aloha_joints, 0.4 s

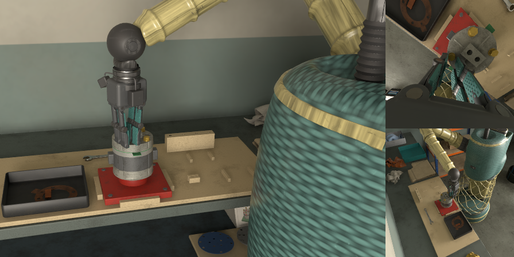R joints 131 21 57 114 122 62 79, 607 37 179, 0 1 -100, -9 -100 -1, 19. Torso joints 552. Base. Camera -247 658 642, 66 -65 -38, -69 -72 3
[2.289, 0.361, 0.989, 1.996, 2.126, 1.090, 1.383, 0.17, 0.552, 0.000, 0.000, 0.000]

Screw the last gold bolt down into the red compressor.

[2.349, 0.293, 0.914, 1.977, 2.208, 1.021, 1.814, 0.06, 0.552, 0.000, 0.000, 0.000]
